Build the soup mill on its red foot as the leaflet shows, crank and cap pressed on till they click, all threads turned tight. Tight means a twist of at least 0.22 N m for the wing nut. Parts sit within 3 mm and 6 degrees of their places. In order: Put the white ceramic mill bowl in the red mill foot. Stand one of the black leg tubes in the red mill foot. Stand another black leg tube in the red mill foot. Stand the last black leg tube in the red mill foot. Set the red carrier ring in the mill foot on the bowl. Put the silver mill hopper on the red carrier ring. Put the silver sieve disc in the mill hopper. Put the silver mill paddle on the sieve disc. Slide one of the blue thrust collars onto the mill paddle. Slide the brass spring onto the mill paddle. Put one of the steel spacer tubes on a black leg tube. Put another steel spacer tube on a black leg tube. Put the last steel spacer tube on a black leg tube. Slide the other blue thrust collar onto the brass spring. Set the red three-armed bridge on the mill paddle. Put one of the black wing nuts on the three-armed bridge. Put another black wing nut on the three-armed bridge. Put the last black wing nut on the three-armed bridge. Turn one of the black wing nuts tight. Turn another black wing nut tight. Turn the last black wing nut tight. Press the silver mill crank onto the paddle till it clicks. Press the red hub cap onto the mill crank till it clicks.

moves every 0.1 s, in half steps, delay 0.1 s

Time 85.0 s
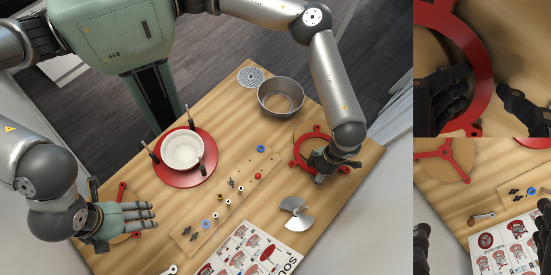C564 R437642264500600500593500537126t500425645i523574647m500574647r477574647e376556309 L581706314500600499469499405032t500527645i523476646m500476647r477475646e555604380

Lt500490500i500509500m500510500r500510500
Lt500489500i500510500m500505500r500510500
Lt500501500i500504500m500506500r500499500
Lt500493497i500502499m500504499r500505498
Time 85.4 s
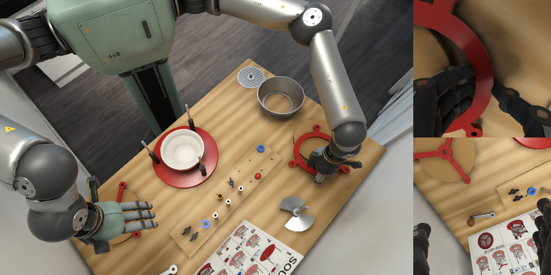C564 R437642264500600500593500537126t500425645i523574647m500574647r477574647e376556309 L581706314500600499469499405018t500520646i523483647m500484647r477481648e555604380

Lt500478490i500510496m500511496r500513495
Lt500465480i500517492m500516492r500520492
L497490501t500463478i500520492m500518491r500522491
L497474501i500520491m500519491
